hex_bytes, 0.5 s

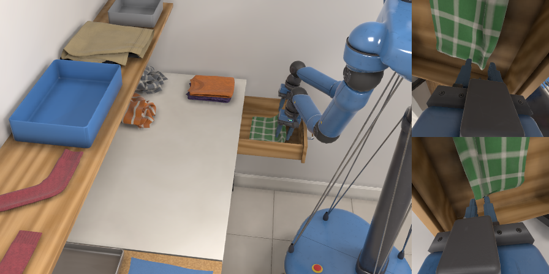R 400 1375 1992, -20 98 -5, -97 -19 12, 19. L 372 1376 1785, -19 98 3, 97 19 -13, 40. Base. Camera 2083, 1 62 79, 100 -2 0

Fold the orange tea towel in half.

87E96547D63C8047E19487CF69A46F9B97FE806917800800800
